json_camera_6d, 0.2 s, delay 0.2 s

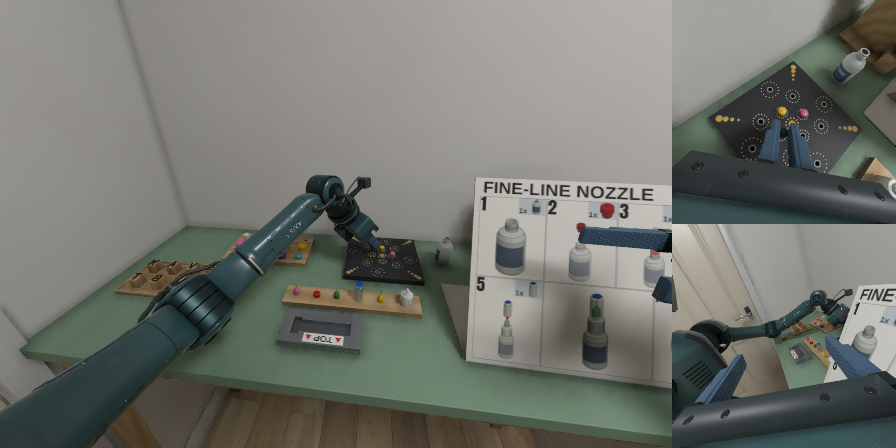R 296 34 259, -95 -8 31, 32 -33 89, 110. L 92 45 645, 55 54 64, 50 40 -77, 12. Base. Camera 1211, 0 -89 -46
{"right": {"position": [0.296, 0.034, 0.259], "rotation": [-0.030, -0.940, -0.339, 0.319, -0.330, 0.888], "gripper": 0.110}, "left": {"position": [0.092, 0.045, 0.645], "rotation": [0.668, -0.742, 0.052, 0.502, 0.398, -0.768], "gripper": 0.012}, "base": [0.000, 0.000, 0.000]}

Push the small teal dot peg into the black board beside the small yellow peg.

{"right": {"position": [0.296, 0.034, 0.259], "rotation": [-0.030, -0.940, -0.339, 0.319, -0.330, 0.888], "gripper": 0.110}, "left": {"position": [0.093, 0.057, 0.652], "rotation": [0.668, -0.742, 0.053, 0.502, 0.397, -0.768], "gripper": 0.000}, "base": [0.000, 0.000, 0.000]}
